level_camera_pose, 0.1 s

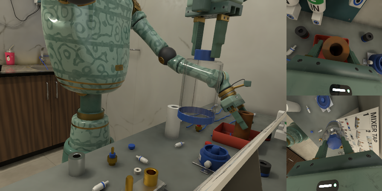R 138 -3 455, -1 100 0, 55 0 -84, 44. L 426 256 738, 51 73 -46, -67 0 -74, 71. Base. Camera 1144, 2 23 97, 100 -8 0
R535499364499600500555500416044 L606564434551573454433500426071 B500500500

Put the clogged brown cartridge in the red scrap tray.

R535499364499600500555500416035 L606564434551573454433500426095
